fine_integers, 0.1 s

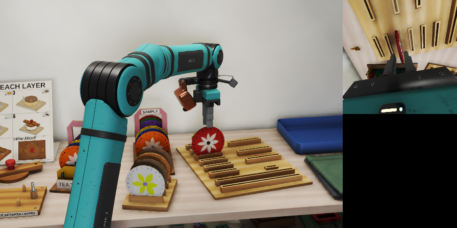R 742 -405 139, 0 0 -100, -98 -20 0, 22. Camera -861 -190 716, 95 -6 -32, -7 -100 -3
74194,-40452,13935,-24372,19802,29,2208

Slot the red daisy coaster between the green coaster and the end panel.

74162,-40417,11849,-24372,19800,36,2208
